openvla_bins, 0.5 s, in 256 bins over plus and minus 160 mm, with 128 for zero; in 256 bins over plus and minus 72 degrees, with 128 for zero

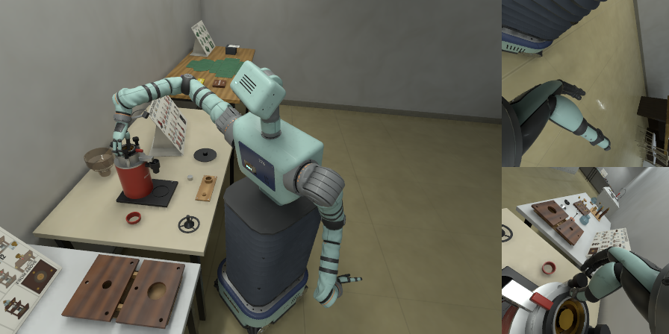R -506 -64 1070, -6 79 61, -19 59 -78, 36, tips 12 15 105, 18 64 105, 4 64 105. L 440 474 1136, 97 -15 17, 12 -28 -95, 81, tips 13 10 103, 18 -89 104, 3 -90 105. Base. Camera 1633, 5 -78 -62

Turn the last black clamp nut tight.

128 128 128 128 128 128 18 128 139 128 128 119 128 128 120 128 128 128 128 128 128 128 255 128 128 128 128 128 128 128 128 128 128 128 128
